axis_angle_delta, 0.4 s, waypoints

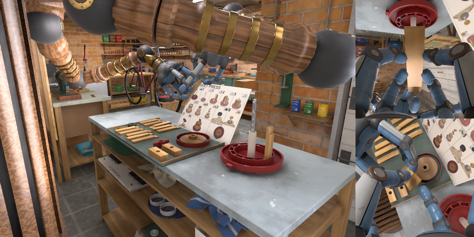R 604 -14 339, 15 64 -76, 30 -76 -58, 27, tips 0 -24 179, 144 0 160, 0 23 179, -143 0 160. L 586 41 274, 31 -75 -58, 53 64 -55, 40, tips 0 31 177, 28 -3 176, 3 -28 176, -29 2 176. Base. Camera -117 -721 439, 61 74 -27, 77 -64 -2

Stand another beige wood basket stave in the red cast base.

right position: -0.7 1.9 -2.8; rotation: 0.79 -0.61 0.02 0.6; gripper: 2.0; thumb: 0.0 0.3 0.0; index: 0.2 0.0 -0.2; middle: 0.0 -0.5 0.0; ring: -0.2 0.0 -0.2
left position: 0.0 0.0 0.0; gripper: 2.5; thumb: 0.2 -0.8 -0.4; index: -1.1 1.4 -0.5; middle: -1.3 1.2 -0.6; ring: 1.0 -1.2 -0.5
base: 0.0 0.0 0.0
